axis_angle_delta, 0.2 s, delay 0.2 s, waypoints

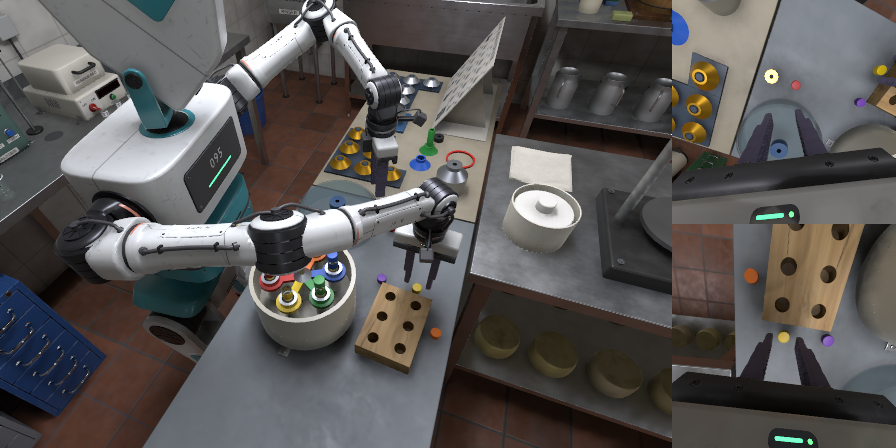R 577 1 916, 0 0 -100, -98 17 0, 39. L 444 208 1002, -1 0 -100, 39 -92 0, 39. Base. Camera 537 -521 1654, -19 65 -73, 97 23 -4

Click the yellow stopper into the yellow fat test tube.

right position: -0.1 0.0 -1.9; rotation: 0.20 -0.67 0.71 0.4
left position: 0.0 0.0 0.0; rotation: 0.08 0.16 -0.98 0.4
base: 0.0 0.0 0.0
